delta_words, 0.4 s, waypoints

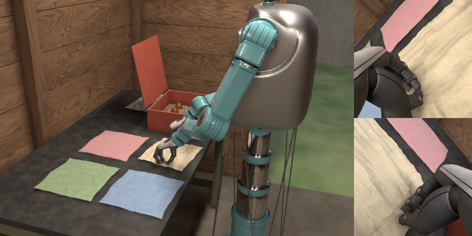R 12 801 1578, 0 100 0, -98 0 22, 0, tips 15 32 124, 21 45 124, 3 47 125. L -37 806 1383, -2 100 0, 92 2 -38, 3, tips 16 -41 119, 20 -55 121, 4 -64 122. Base. Camera 1618, 1 39 92, 100 -1 0

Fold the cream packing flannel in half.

R down 1 away 1 tipaway 0t504534485i497481489m503488493 L down 1 tipaway 0 open 24t498515506i501487505m500494504 B500500500
